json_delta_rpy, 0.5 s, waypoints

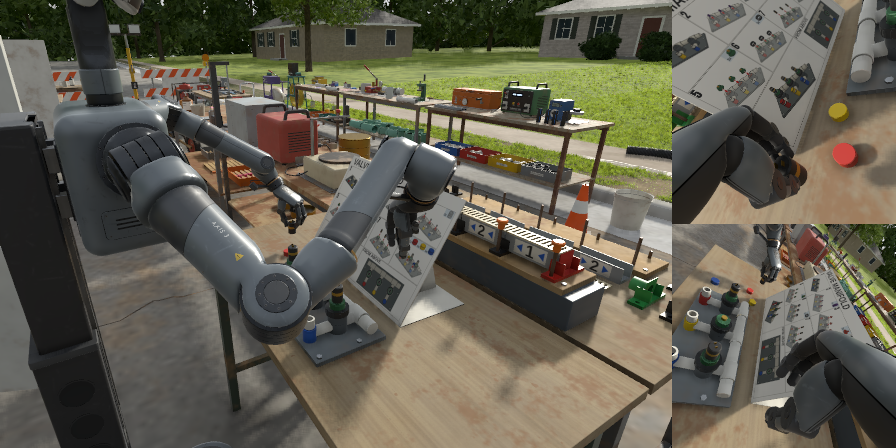R 524 -299 277, -1 0 -100, 42 91 0, 37, tips 16 20 123, 26 74 124, 6 74 125, -13 40 66. L 577 336 90, 0 0 -100, -68 73 0, 19, tips 17 -29 123, 25 -64 124, 6 -64 125, -13 -40 60. Base. Camera -14 -903 665, 49 78 -39, 85 -53 0

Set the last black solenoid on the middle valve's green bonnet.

{"right": {"position": {"x": 0.4, "y": -0.4, "z": -0.4}, "thumb": {"thumb_x": -0.8, "thumb_y": -0.1, "thumb_z": -0.1}, "index": {"index_x": 0.0, "index_y": 0.4, "index_z": 0.8}, "middle": {"middle_x": 0.0, "middle_y": -0.1, "middle_z": 0.0}, "ring": {"ring_x": -0.1, "ring_y": 0.3, "ring_z": -0.1}}, "left": {"position": {"x": -3.1, "y": -80.0, "z": 20.8}, "rotation": {"roll": 0.2, "pitch": 0.3, "yaw": 11.0}, "grip": 0.04, "thumb": {"thumb_x": 4.0, "thumb_y": -30.0, "thumb_z": -12.0}, "index": {"index_x": -1.0, "index_y": 15.0, "index_z": -5.0}, "middle": {"middle_x": 0.0, "middle_y": 16.0, "middle_z": -7.0}, "ring": {"ring_x": 0.0, "ring_y": -1.0, "ring_z": -2.0}}}
